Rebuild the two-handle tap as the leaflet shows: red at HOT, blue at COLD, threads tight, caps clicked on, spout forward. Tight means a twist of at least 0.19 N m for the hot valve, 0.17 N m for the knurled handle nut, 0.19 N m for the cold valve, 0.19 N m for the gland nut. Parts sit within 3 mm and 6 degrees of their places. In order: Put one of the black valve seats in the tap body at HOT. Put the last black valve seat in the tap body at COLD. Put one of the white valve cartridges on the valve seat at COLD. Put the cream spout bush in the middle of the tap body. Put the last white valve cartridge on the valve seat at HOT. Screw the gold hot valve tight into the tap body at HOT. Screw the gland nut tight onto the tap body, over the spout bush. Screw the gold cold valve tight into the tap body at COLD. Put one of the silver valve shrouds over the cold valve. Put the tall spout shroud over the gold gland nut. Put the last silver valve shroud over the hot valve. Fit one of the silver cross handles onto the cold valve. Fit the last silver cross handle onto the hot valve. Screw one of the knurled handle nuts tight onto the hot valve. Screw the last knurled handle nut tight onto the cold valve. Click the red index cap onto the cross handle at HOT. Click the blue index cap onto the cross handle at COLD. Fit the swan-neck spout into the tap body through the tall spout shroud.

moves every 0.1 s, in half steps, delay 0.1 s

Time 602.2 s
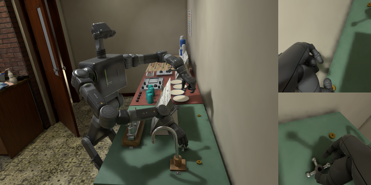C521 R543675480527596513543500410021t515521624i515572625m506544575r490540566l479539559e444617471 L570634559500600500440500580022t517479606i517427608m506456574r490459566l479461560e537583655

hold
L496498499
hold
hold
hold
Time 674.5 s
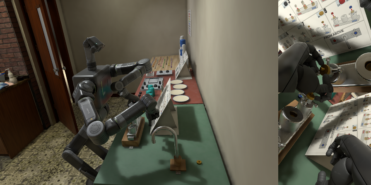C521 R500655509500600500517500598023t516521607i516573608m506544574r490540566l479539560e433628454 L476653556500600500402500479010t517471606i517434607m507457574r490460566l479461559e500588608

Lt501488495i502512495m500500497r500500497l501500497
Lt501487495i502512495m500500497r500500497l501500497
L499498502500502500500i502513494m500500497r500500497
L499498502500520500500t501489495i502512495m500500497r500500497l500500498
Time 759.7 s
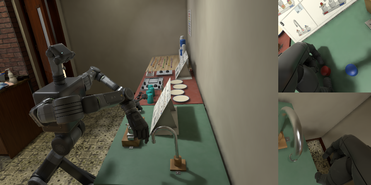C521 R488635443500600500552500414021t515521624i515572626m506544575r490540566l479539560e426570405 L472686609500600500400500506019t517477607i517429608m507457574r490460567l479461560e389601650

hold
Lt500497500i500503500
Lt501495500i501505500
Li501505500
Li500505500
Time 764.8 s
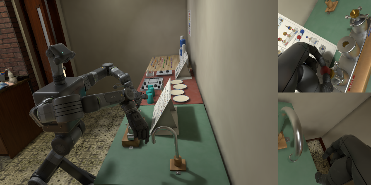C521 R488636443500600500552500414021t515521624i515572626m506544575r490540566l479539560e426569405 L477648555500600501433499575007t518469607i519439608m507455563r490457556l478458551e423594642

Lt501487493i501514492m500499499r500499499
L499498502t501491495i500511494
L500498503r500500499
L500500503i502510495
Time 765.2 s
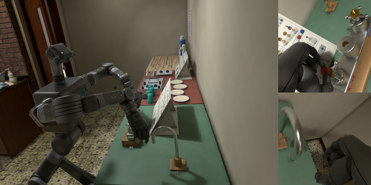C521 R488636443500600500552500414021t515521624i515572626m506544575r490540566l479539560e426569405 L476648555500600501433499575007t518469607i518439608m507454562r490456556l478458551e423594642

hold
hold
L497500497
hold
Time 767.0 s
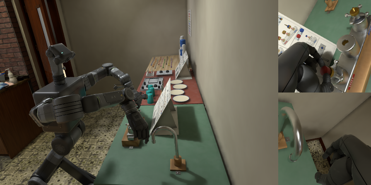C521 R488636443500600500552500414021t515521624i515572626m506544575r490540566l479539560e426569405 L477649556500600501433500575008t519469607i518439608m507454562r490457555l478458551e423595642

L498506499
L498506499
L498508499t500490495i502512494m500501501
L498510499t501488494i503514492
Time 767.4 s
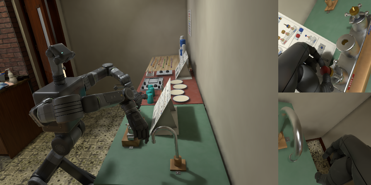C521 R488635443500600500552500414021t515521624i515572626m506544575r490540566l479539560e426569405 L477650556500600501433500575008t519469606i518439608m507454562r490457555l478458551e423595642

L498512499t501486493i503516491
L498516499t502484492i504518490
L498516499499500502500t502482491i502519488
Lt503480490i501521488
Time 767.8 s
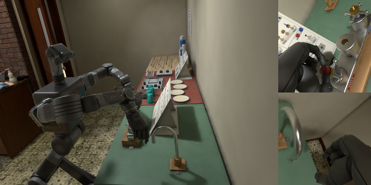C521 R488635443500600500552500414021t515521624i515572626m506544575r490540566l479539560e426569405 L477651556501600500433500575007t516469606i520439608m507455563r490457555l478458551e423595642

Li504521487
hold
hold
L503500500500500500500
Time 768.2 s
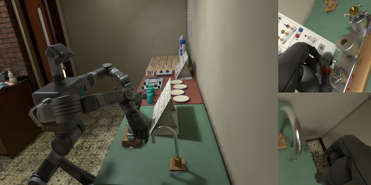C521 R488635443500600500552500414021t515521624i515572626m506544575r490540566l479539560e426569405 L477651555501600499433501575007t516469606i518439608m507455563r490457555l478458551e423595642

hold
hold
hold
L500498497
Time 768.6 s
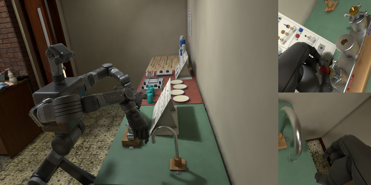C521 R488635443500600500552500414021t515521624i515572626m506544575r490540566l479539560e426569405 L477651556501600499434501575007t517469606i518439608m507455563r490457555l478458551e423595642

hold
hold
hold
L498498499t502480488
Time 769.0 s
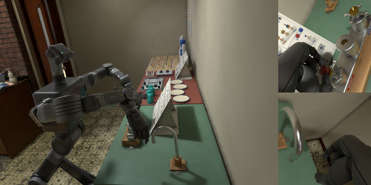C521 R488635443500600500552500414021t515521624i515572626m506544575r490540566l479539560e426569405 L477651556501600499434501575007t517469606i518439608m507455563r490457555l478458551e423595642

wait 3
Lt501484491i504518489
Lt500494497i501508497
Lt500501500i500500499
Lt500502500i500499500
Lt500503501i500498500
Lt500503500i500498500
Lt500505500i499494499m500500501r500501501l500500501
Lt500506499i499493499m500501505r500502504l500501504
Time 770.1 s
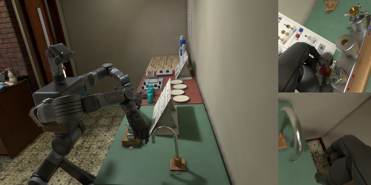C521 R488636443500600500552500414021t515521624i515572626m506544575r490540566l479539560e426569405 L477651555501600499433501575013t517473607i517435608m507455563r490457555l478458551e422595642

Lt500503500m500502507r500503505l501503504
Li500498500m500501507r500501506l500501504
Lm499500506r500501503l500500502
Lr500500502l500500502
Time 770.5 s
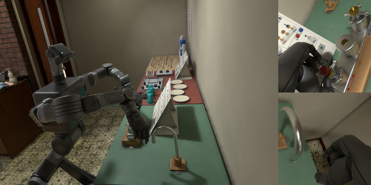C521 R488635443500600500552500414021t515521624i515572626m506544575r490540566l479539560e426569405 L477651556501600499433501575018t517476607i517430608m507457571r490459561l478460555e422595642

Lm500500503r500500502
Lr500500502l501500502
Lm500500501r500500502
R498496499500498500500 L498496499t500501500i500499500r500500502l500500502
R504480501500484500500 L497486503502498501500r500500502
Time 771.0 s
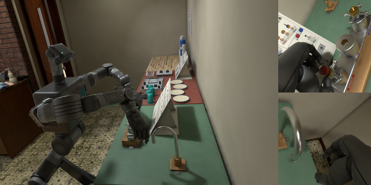C521 R488635443500600500552500415021t515521624i515572626m506544575r490540566l479539560e426569405 L477651555501600499433501575018t517476607i517430608m506457574r490460565l478460558e422595642

R513460503500466500500 L496476512502494501500l500500501
R520452504500444500500 L487480536502486501500l501500501
R526454506500428500500 L478492559500478500500
R529460505500420500500e464504465 L472514573500472500500
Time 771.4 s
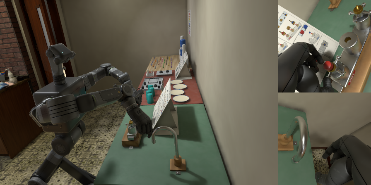C521 R492628444499600500575501434021t515521624i515572626m506544575r490540566l479539560e422568402 L475648561500600500428500570019t517477607i517429608m506457574r490460566l479460559e419595644

R531464507498416499500e467508468 L471532580500470500500
R532470508498416499500e476512475 L471546580500470500500
R535474508500416500500 L474554579500472500500
R535476508500416500500 L476560574500474500500
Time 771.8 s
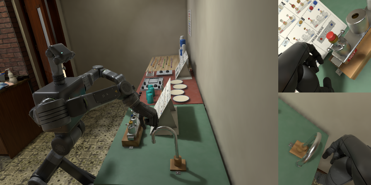C521 R499621446499600498600501496021t515521624i515572626m506544575r490540566l479539560e416571395 L469657580500600499414500551019t517477607i517429608m506457574r490460566l479460560e395599649

R533478506501416498500 L479564568502474501500
R533482506500416497500 L479568560502476501500
R535484505500414497500 L482574555500478500500e466506501
R535488508500416497500 L487568538501486498500
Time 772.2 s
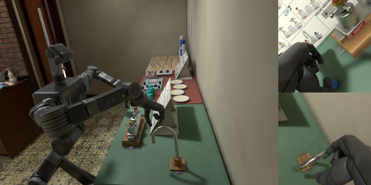C521 R506617447501600497588500547021t515521624i515572626m506544575r490540566l479539560e418576395 L465669592500600500407500537019t517477607i517429608m506457574r490460566l479460560e387599650

R535490508500416497500 L494556521501492498500
R533496506498416499500 L497534507
R533502506498418499500e572516579
R526512506500434497500e564510577
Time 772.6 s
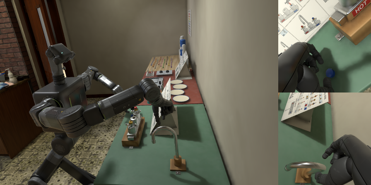C521 R513615449503600498545500589021t515521624i515572626m506544575r490540566l479539560e429582404 L464680596500600500405500531019t517477607i517429608m506457574r490460566l479460560e385600650

R519518502500452497500e547510566
R507518498500472500500 L498498499
hold
R498500496
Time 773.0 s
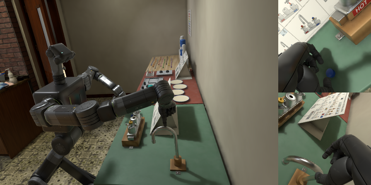C521 R517619450504600500516499599021t515521624i515572626m506544575r490540566l479539560e440585418 L464680596500600500405500531019t517477607i517429608m506457574r490460566l479460560e386600650

hold
hold
L500510500
L499526502
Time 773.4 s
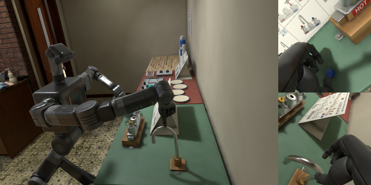C521 R517619450504600500516500599021t515521624i515572626m506544575r490540566l479539560e440585418 L464680596500600500405500531019t517477607i517429608m506457574r490460566l479460560e386600650

L499532502
L498526499
L497514497
L498504496
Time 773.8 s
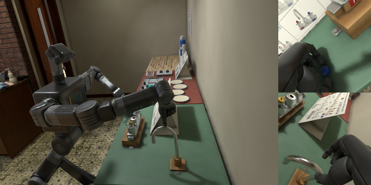C521 R517619450504600500516500599021t515521624i515572626m506544575r490540566l479539560e440585418 L464686597500600500405500531019t517477607i517429608m506457574r490460566l479460560e389600650

hold
Lt500498500i500502500
Lt500495500i500505500
hold
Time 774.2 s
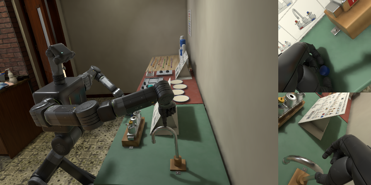C521 R517619450504600500516500599021t515521624i515572626m506544575r490540566l479539560e440585418 L464687596500600500405500531018t517476607i517430608m506457574r490460566l479460560e390600650

Li501505500
Li501505500
Lt501499500i501505500
Lt500498500i500505500
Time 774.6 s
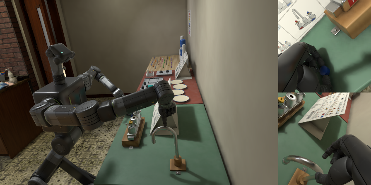C521 R517619450504600500516500599021t515521624i515572626m506544575r490540566l479539560e440585418 L464687596500600500405500531010t517472607i518436608m506457574r490460566l479460560e390600650

Lt500497500i500505500
Lt501495497i501505497m500500499r500500499l500500499
Lt502487493i503512492m500500497r500500497l500500498
Lt502480489i504518487m500500497l500500497
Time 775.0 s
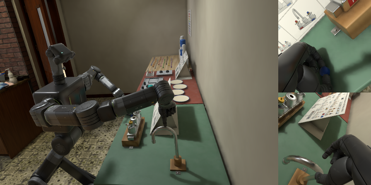C521 R517619450504600500516500599021t515521624i515572626m506544575r490540566l479539560e440585418 L464687596500600500405500531007t518470606i519439607m506457573r490460565l479460559e390600650

Li503518488m500500497r500500497
Lt502480490i503520488m500500497r500500497l501499498
Lm500500497r500500497l501499498
Li504521487m500500497r500500497l501499498
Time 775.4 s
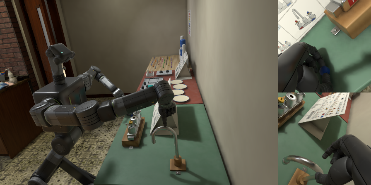C521 R517619450504600500516500599021t515521624i515572626m506544575r490540566l479539560e440585418 L464687596500600500405500531006t518469606i518439608m506457569r490460561l479460555e390600650

L498496499m500500497r500500497l500500498
L500470497
L503438493500498500500m500500497r500499497l500500498e470502502
L508412481500496500500
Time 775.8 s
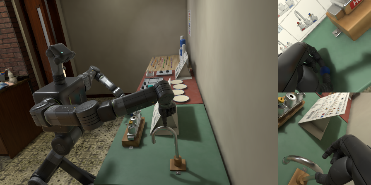C521 R517619450504600500516500599021t515521624i515572626m506544575r490540566l479539560e440585418 L465681596500600500405500531006t519469606i518439608m506457566r490460558l479459553e387600650

L515402469500496500500
L521406455502494501500t501480489i505521486m500499498r499499499l500499499
L528412443502492501500
L533420431500488500500
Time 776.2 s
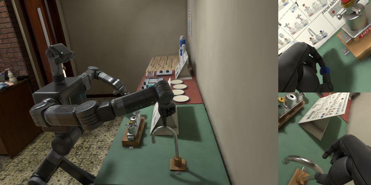C521 R517619450504600500516500599021t515521624i515572626m506544575r490540566l479539560e440585418 L469661588500600500404500526006t519469607i518439608m506456563r490458556l478458552e391599650

L533428421500486500500m500499500r500498499l500500499
L531438414500486500500
L529444407500486500500
L524452404500484500500e636464450
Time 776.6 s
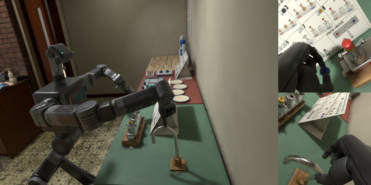C521 R517619450504600500516500599021t515521624i515572626m506544575r490540566l479539560e440585418 L476648570500600500401500516007t519469607i518439608m506455563r490457556l478458551e415596645

L519458400500484500500e635458435
L513464398500482500500e628456418
L506470394500482500500e622460403
L497476392500482500500e611462395
